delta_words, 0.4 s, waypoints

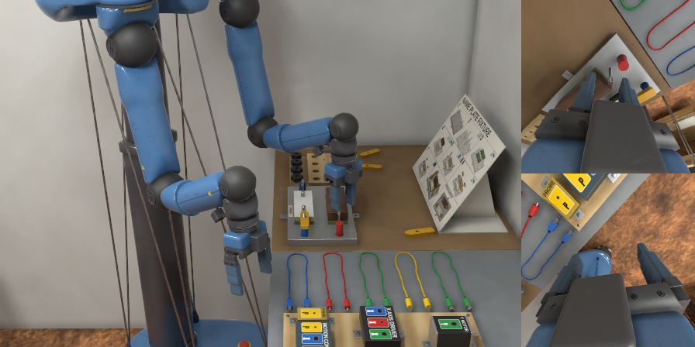R -47 826 1174, 9 99 -11, -59 -4 -81, 94. L 197 859 1566, 0 100 -1, -83 0 -56, 42. Base. Camera 964, -1 44 90, 100 3 0

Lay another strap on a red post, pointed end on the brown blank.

R right 0 L right 93 down 22 near 4 ccw 29 B500500500
